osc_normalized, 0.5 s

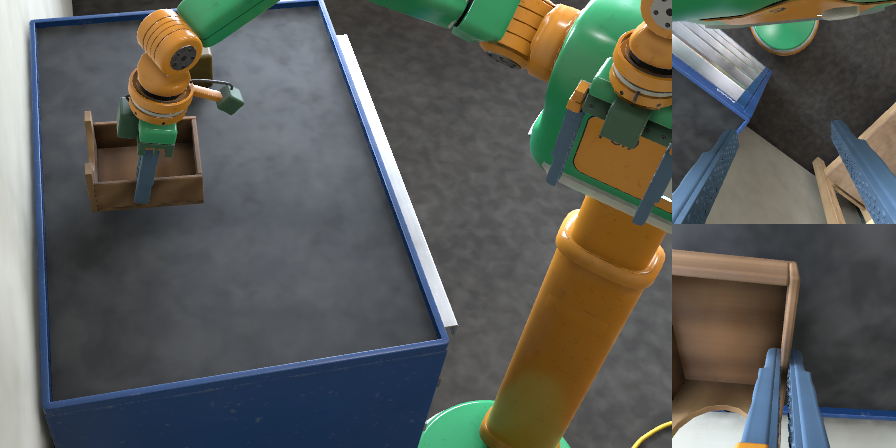R 352 -513 60, 13 -16 -98, 74 67 -1, 5. L 228 -23 258, 0 0 -100, 0 100 0, 80. Camera 904 34 892, -58 -29 -76, -52 85 8

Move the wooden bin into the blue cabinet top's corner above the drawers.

[-0.003, 0.545, 0.008, 0.009, -0.007, 0.029, 1.00, -0.001, 0.003, 0.000, 0.000, 0.000, 0.000, -1.00]
